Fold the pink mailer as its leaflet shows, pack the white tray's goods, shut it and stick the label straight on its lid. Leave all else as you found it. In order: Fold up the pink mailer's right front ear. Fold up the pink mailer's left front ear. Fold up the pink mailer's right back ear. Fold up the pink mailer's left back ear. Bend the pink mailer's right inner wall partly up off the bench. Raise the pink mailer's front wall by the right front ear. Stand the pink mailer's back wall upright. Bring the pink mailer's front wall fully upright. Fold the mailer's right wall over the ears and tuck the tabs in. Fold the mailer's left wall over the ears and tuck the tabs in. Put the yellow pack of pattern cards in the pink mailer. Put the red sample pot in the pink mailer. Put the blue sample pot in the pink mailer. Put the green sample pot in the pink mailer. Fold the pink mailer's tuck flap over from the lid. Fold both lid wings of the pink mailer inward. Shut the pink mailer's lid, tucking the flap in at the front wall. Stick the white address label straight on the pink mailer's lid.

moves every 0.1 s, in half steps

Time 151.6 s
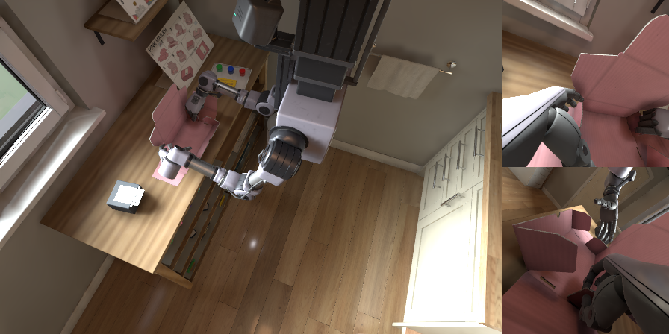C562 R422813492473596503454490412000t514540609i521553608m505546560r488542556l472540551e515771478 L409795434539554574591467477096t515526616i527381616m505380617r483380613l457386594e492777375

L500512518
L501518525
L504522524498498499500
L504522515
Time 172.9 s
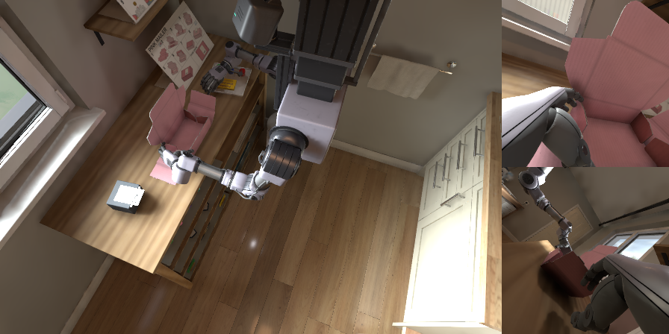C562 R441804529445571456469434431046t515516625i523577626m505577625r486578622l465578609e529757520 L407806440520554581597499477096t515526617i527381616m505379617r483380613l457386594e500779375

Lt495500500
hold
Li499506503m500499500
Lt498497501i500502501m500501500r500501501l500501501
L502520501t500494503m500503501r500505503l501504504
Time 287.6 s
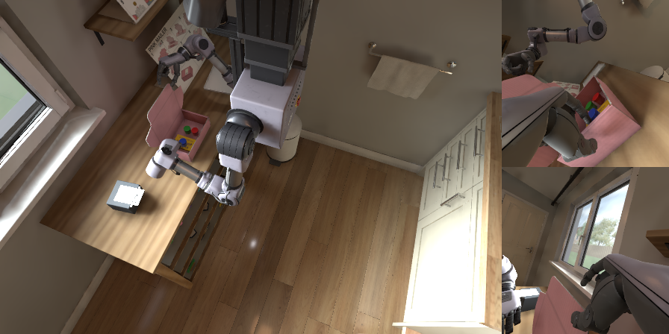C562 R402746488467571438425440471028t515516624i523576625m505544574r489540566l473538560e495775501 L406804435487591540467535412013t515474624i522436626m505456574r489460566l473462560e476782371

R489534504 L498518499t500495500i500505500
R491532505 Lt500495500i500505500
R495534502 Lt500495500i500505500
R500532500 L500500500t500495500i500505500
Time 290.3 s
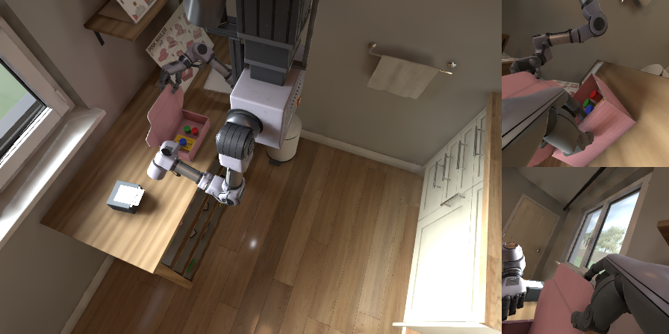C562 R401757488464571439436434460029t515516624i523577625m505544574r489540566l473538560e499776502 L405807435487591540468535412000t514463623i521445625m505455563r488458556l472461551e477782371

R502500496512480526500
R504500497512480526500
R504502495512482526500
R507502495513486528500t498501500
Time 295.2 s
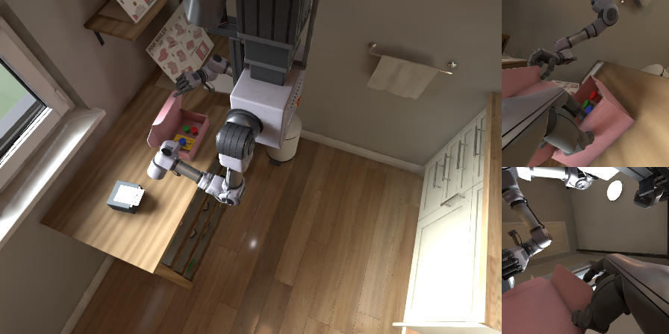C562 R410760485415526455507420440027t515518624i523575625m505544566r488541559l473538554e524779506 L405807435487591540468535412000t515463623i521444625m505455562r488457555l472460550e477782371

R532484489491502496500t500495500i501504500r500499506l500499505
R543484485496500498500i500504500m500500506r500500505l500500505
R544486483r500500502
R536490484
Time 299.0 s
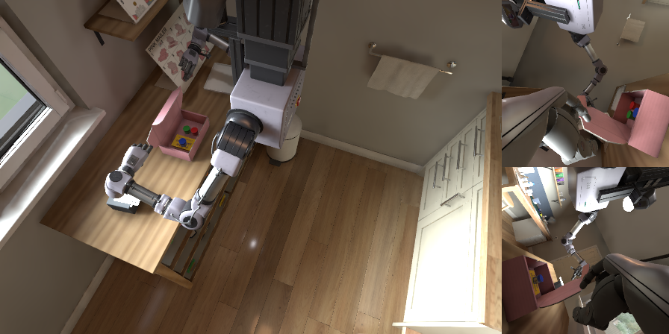C562 R414773522449559437524439424019t515523625i523570626m505544574r489540566l473538559e501760535 L381773417492561579439559448018t515477624i523430625m505457574r489460566l473462559e444763341

L479490488511508501500
L491496496504504500500
hold
L500502500
hold
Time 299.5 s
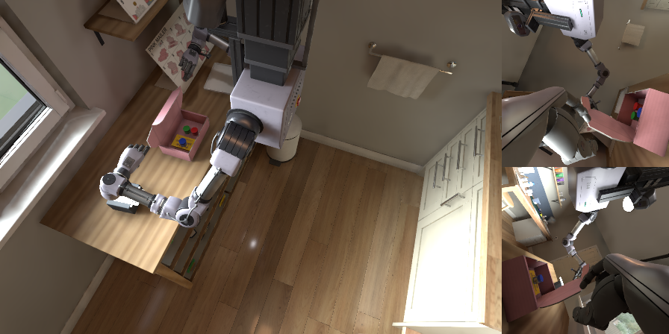C562 R414773522449559437524439424019t515523625i523570626m505544574r489540566l473538559e501760535 L379772416494558581437561451018t515477624i523430625m505457574r489460566l473462559e440761343

hold
hold
R498500490500502500500 L505500509
R495500478 L506500520500498500500
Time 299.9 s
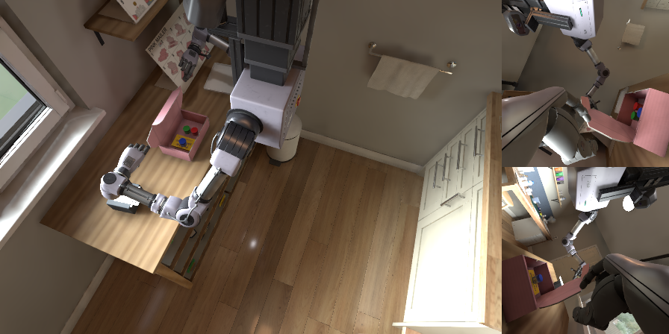C562 R414773521448559438523439424019t515523625i523570626m505544574r489540566l473538559e501761535 L380772417494559581437561451018t515477624i523430625m505457574r489460566l473462559e441762343

R494500466500504500500 L509500533
R489500457499506497500 L510498545501496498500
R482500458 L505500549
R475500459500502500500 L499500548
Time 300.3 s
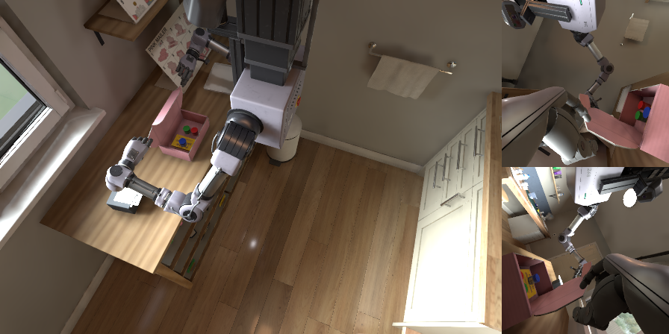C562 R411773512447559439520439423019t515523625i523570626m505544574r489540566l473538559e501764530 L381772427493559581439561450018t515477624i523430625m505457574r489460566l473462559e442765349

R474498461 L500498547
R479498461 L509500542
R488500465 L512500530
R494500475 L509498518
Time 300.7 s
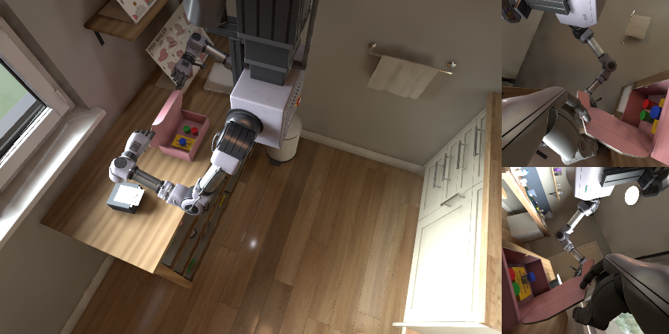C562 R407772504447559439520439423019t515523625i523570626m505544574r489540566l473538559e498767523 L383772434492558581439561450018t515477624i523430625m505457574r489460566l473462559e443768357

R500500487 L505500507
hold
R500500500
hold
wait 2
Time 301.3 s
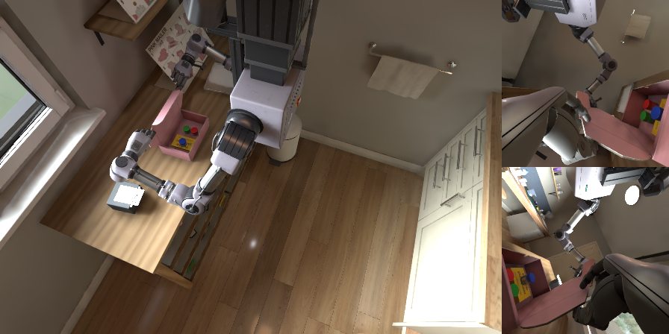C562 R407772503447559439520439423019t515523625i523570626m505544574r489540566l473538559e498768522 L383772435492558581439561450018t515477624i523430625m505457574r489460566l473462559e443769358

R500500500498508499500 L500500500499494497500
R502500501495514496500 L501500498499488493500
R504502500493522492500 L504502497499480488500
R504502500492528489500 L504502497496474485500
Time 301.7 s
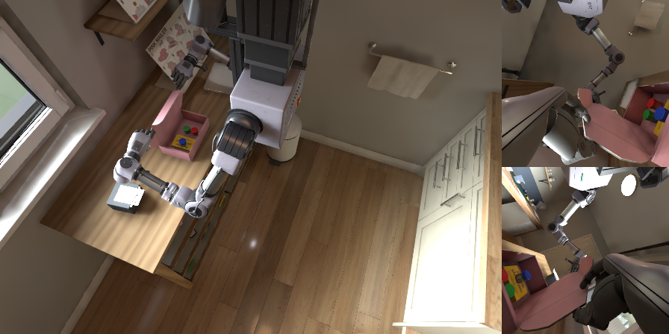C562 R407772503443559443510436424019t515523625i523570626m505544574r489540566l473538559e503769522 L383772435488560579447564444019t515477624i523430625m505457574r489460566l473462559e446770355

R508502497494528484500 L508502497492472480500
R510502494497526479500 L512500499488474479500i500501500
R511500492499522475500 L513500500486478478500t501495499i500505499m500500499r500500499
R512498493498520472500i500499500 L513500500487480476500t501492499i499508498m500500497r500500497l500500497
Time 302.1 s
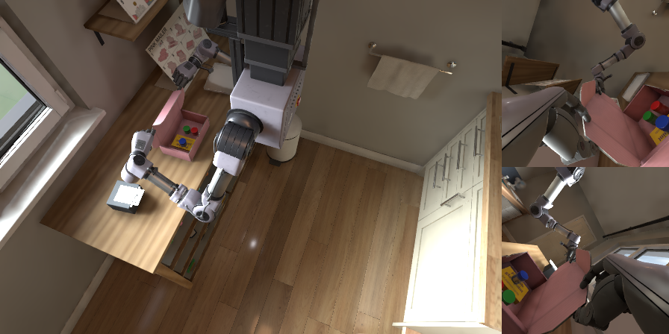C562 R408773503442567453486435425019t514523625i523570626m505544574r489540566l473538559e512772521 L385773434484568571468565431018t514477624i522431625m505457574r489460566l473462559e454772351

R511498490494522471500 L513498502488480474500t502491499
R510498489492522474500 L514498502490478475500i499507499m500500497r500500497
R510500489490522475500t502502500 L516500503493478472500m500500497r500500497l500500498
R511502490488522474500t502503499 L516502503496478471500t502498500i500501500m500500497l500500498
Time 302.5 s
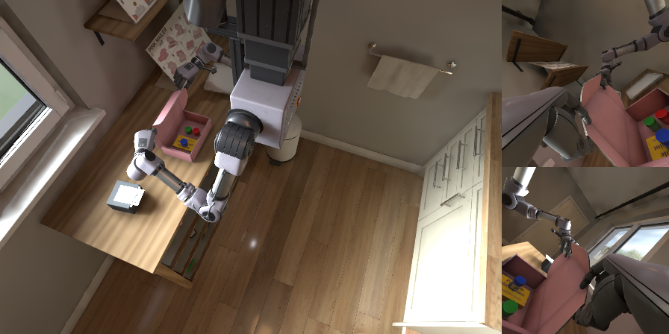C562 R411773501451576457458437435020t514522625i522569626m505544574r489540566l473538559e516775517 L389773434489577563496563423010t513472624i522437624m505456570r489460561l473462556e459774352

R511502487485522475500 L514502502498476472500t502500500i500499500m500500497r500499497l500500498
R511502487484522479500 L515504505500476473500t502501500i500498500r500499499l500499499
R509502486483524481500t503503500 L515504505504476473500t502501500i500497500m500499500r500499500l500499500
R507504486480524482500t503504500 L515504505506478474500t502502501i500497501m500500502r500500502l500500501
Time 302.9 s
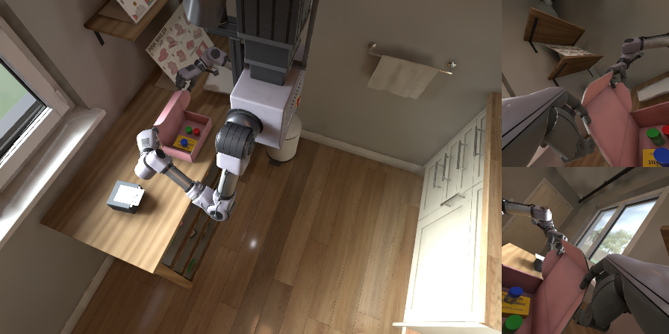C562 R414774498456578456438438452019t513522624i522569626m505544574r489540566l473538559e521777512 L392773435493578563522562425013t513473623i522434624m505456568r488459560l473462554e467777354

R507504486476524484500t504504500 L513506504509478476500m500500503r500500503l500500502
R506504487477524487500 L514506507511476477500t502502501i500498501r500501503l500500502
R507506486477524489500 L514506509513474477500m500500502l500500502
R505506485475526492500 L514508509515474478500m500500502
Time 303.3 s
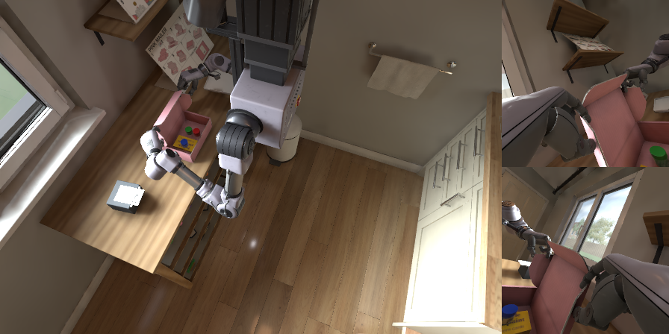C562 R415774495455574450426438475018t514524624i523571626m505544574r489540566l473538559e526780504 L394774437495573568546563437015t513474624i522432626m505456571r489460563l473462557e476780357

R504506487476526495500 L514508509516474481500t502502500r500500501l500501501
R504506487476524495500t504503500 L512510508517476484500l500500501
R506506487476524499500t504502500i500498499 L512510508519476487500m500500501r500500501l500500501
R507508486479524503500i500497499 L515512505519480493500r500500501
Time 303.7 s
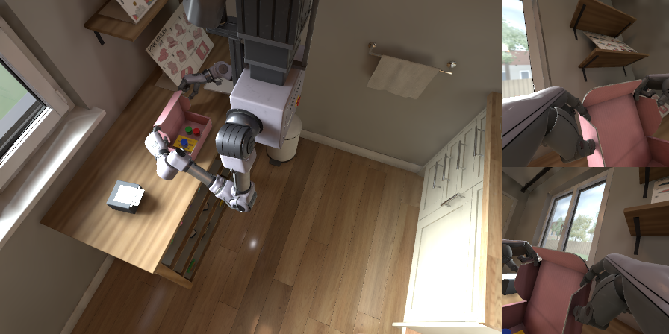C562 R415775492448567447423437497018t515525624i523573626m505544574r489540566l473538559e532782492 L396774438490565575561564453016t512474624i523429626m505456572r489460564l473462558e488781364

R515514487486516511500t504501500i500495499 L524518501517488506500i500502499
R523518489496508522500t504500500 L529524494515494520500
R529524490504504529500t501502499 L533528491513498528500
R532530489509502531500t501506499i499491499m500500498r500500498l500500498 L534532490513500533500t503499500i499508499
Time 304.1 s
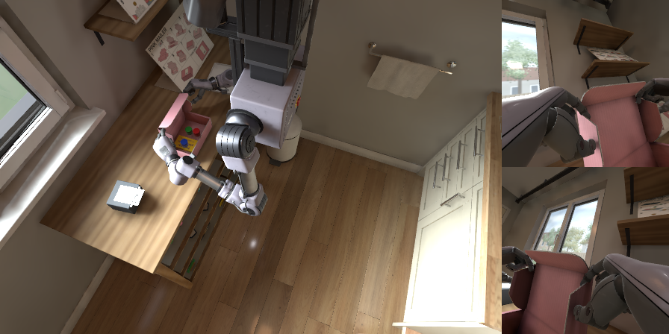C562 R420777489433554449435424505018t515526624i523574626m505544574r489540566l473538559e542780487 L403778438477553582552578464018t513474624i523425626m505456573r489460565l473462558e499779359

R531532491510502534500t501510498i499486497m500500497r500500497 L531534491513500533500t503494499i499513498m500500498r500500499l500500499
R530536492510500534500t501515496i498480495m500500497r500500497l500500497 L529538490511498532500t503489498i498519496m500500497r500500497l500500498
R528540493511500532500i499481495m500500497r500500497 L527540491511500532500t503485496i498523494m500500497
R524540496511502532500t503509498i499484497m500500497r500500497l500500498 L522540491513500533500t503488497i498519495m500500497r500500497l500500498
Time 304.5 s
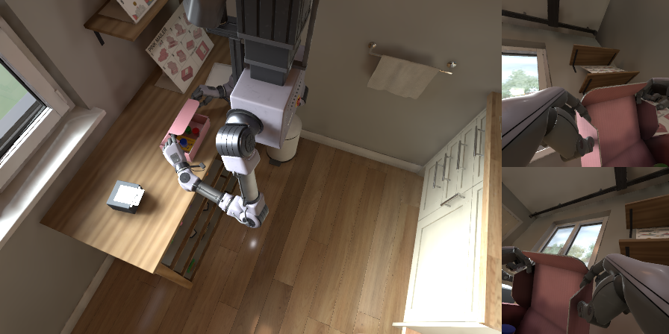C562 R426784487421540454456410497007t512534622i522568625m505544570r489540562l473538556e552777496 L409785436466539586530591471009t511469623i522434625m505456570r489460562l473462556e499776346

R521536497509500533500t503502500i499490498m500500497r500500497l500500498 L517534488514498531500t504494499i499510498m500500497r500500497l500500498
R518534500509500533500t504499501i500494499m500500497r500500497l500500498 L514532489513500528500t504499500i499505499m500500497l500500498
R513528502507500528500t504496501i500495499m500500497r500501497l500501498 L508522493511500523500t505501501i500503500m500500497r500499497l500499498
R510520503504500520500t504495501i500496499 L503514493508500515500t505502501i500502500m500499498l500499498
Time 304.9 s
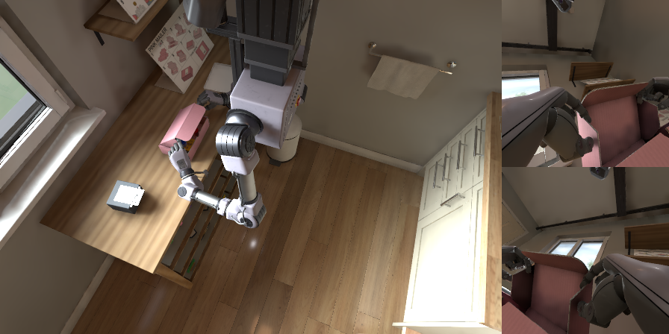C562 R429790486414526456476403490009t512533622i523570625m505544566r488541558l473538554e551777498 L412790435459525587512597478010t511470623i522434625m505456566r488459558l473461554e497776346

R505512503501500512500t503493502i500497500r500501500l500501499 Lt505503501i500501500m500499500r500499500l500499499
Rm500500502r500500502l500500501 Lt504503501i500500499m500500502r500500502l500500501
Rt503495502i500497500m500500503r500500503l500500502 Lt504504501i500499500m500501503r500500503l500501502
Rm500500504r500499503l500500503 Lm500501504r500501503l500501503
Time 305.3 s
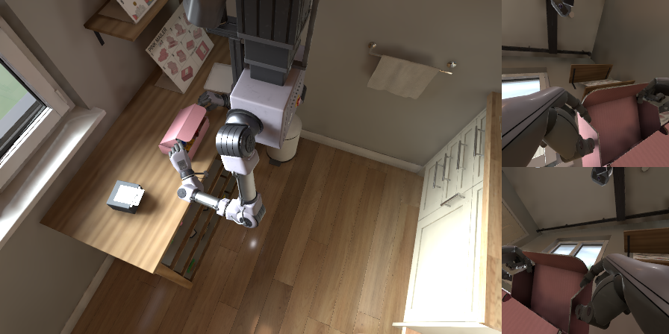C562 R430790486413524457479403490015t513528624i523572626m505544568r488541560l473539555e550777498 L412790434459524588511597478014t512473624i522432626m505456568r488459560l473462555e496776347

R500500504t502497500l500500502 Lr500501503
R500498504504498497500t502496500i500497499m500500503r500499502l500499502 Lm500500503r500501503l500500502
R500496504512496494500t502493500i500500499m500500503r500500503l500499503 Lt503502500i500500499l500500502
R504494506517496493500t502492501i500502500m500500504r500500504l500499503 Lm500500502
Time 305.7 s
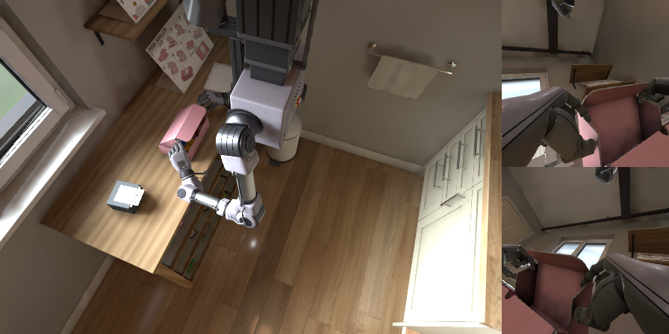C562 R430790486415529457476404483020t514523624i523573626m505543572r489540564l473538558e551776500 L412790434459524588511597479016t513474624i522431625m505457571r489460564l473462557e496776346

R510490507519494493500i500502500 Lr500500501
R524490505513496495500t501495501i500502500 Li500501500
R536490504505498498500t501498500 Lt502497500i499506499
R544484506 Lt502493499i499510498m500500497r500499498l500500498
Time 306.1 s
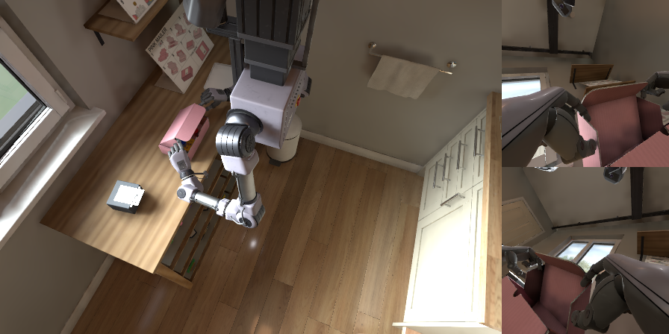C562 R436788487417535457473407475027t515517625i523575626m505544574r489540566l473537559e556773505 L411790434459524588511597479016t513475624i523430625m505457572r489460564l473462558e496776346

R543474512500500500500t500501500 Lt502492499i499511498r500500497
R537464524i500499500 Lt502494499i499508498m500500497r500500497l500500498
R529456532498498499500 Lt503497499i500504499m500500497r500500497l500500498
R516456526497494492500 Lt503499500i500502500m500500497l500500498
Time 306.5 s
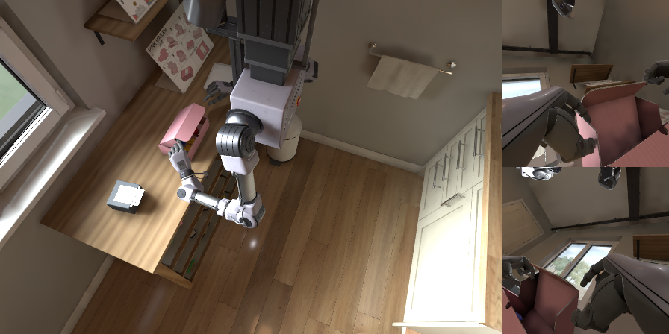C562 R444780493418536456472407475025t515518625i523574626m505544574r489540566l473537559e564763520 L412790434459524588511597479013t513473623i522433625m505457568r489459560l473462555e496776346

R504460511494490486500 Lt502500500i500501500r500499499l500499499
R493468497490486480500 Lt502501501i500501500m500500501r500499501
R486472487490482475500 Lt502502501i500501500m500500503r500500502l500500501
R483474481491482473500 Li500501500l500501502
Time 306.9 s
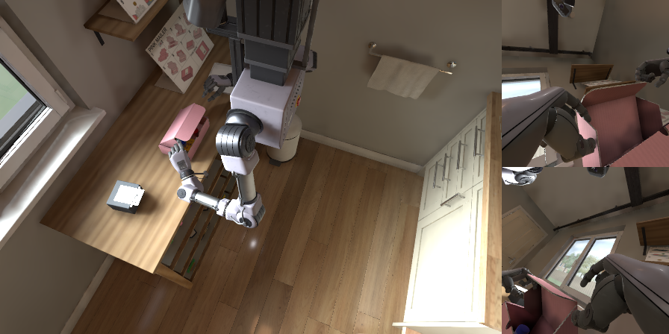C562 R442773491431546444460411477025t515518625i523574626m505544574r489540566l473537559e563757530 L412790434459524588511597479014t513473624i522431626m505457569r489459561l473461555e496776346

R479476479489482472500 Lt502502501i500501500m500500503r500501502l500501502
R478480476489482472500 Lt502502500r500501502l500500502
R478482476490484471500 Lt502502500m500500502l500500502
R478484476491484469500 Lr500500502
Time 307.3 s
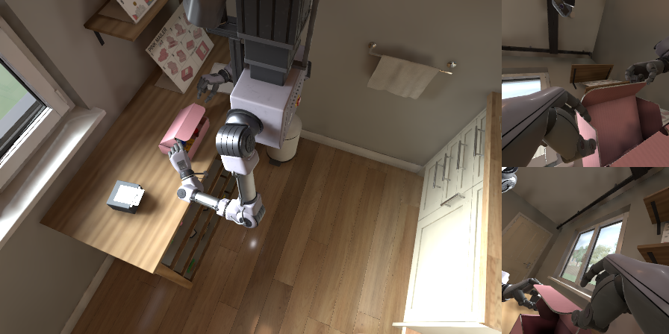C562 R439769486450554432444420477025t515518625i523574626m505544574r489540566l473537559e557764524 L412790434459524588511597479016t513474624i522430626m505457571r489460563l473462557e496776346

R477486474491486469500 Li500501499m500500501
R474488467492486470500 L500500500502500501500m500500501
R473490465493488468500 Li500501500
R473492460494492466500 Li500502500
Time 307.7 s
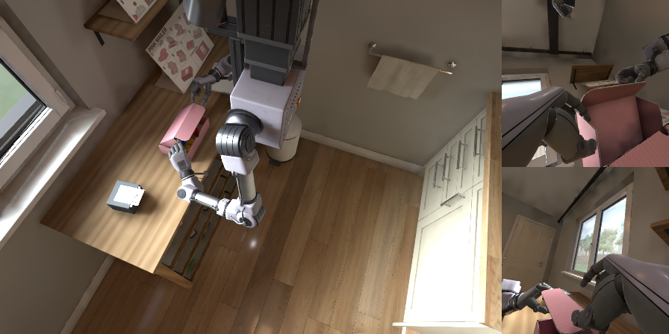C562 R434767478470559425429434476025t515518625i523574626m505544574r489540566l473537559e543776509 L411790434458523588510597479017t514475624i523429626m505457572r489460564l473462558e496776347

R474494457498496468500 Lt502497500i500506499m500500499r500500499
R470500452500502467500 Lt501498500i499505499m500500498r500500498l500500498
R467506453504506469500 Li500504499
R473510463506508478500 Lt501499500i500502500l500500499
